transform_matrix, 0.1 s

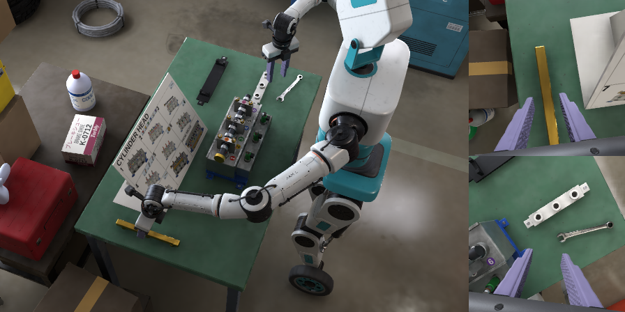R 354 -165 975, 0 1 -100, -64 -77 0, 50. L 577 541 851, 24 0 -97, -1 -100 0, 45. Base. Camera 78 1233 2517, 16 -54 -83, -94 -34 4
right matrix: 0.766 -0.643 -0.003 0.354 -0.643 -0.766 0.008 -0.165 -0.008 -0.004 -1.000 0.975; gripper: 0.050
left matrix: 0.971 -0.007 0.238 0.577 -0.007 -1.000 -0.001 0.541 0.238 0.000 -0.971 0.851; gripper: 0.045
base: 0.000 0.000 0.000

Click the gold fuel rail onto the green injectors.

right matrix: 0.696 -0.718 -0.006 0.355 -0.718 -0.696 -0.001 -0.179 -0.004 0.005 -1.000 0.972
left matrix: 0.971 -0.009 0.239 0.577 -0.009 -1.000 -0.001 0.540 0.239 -0.001 -0.971 0.847
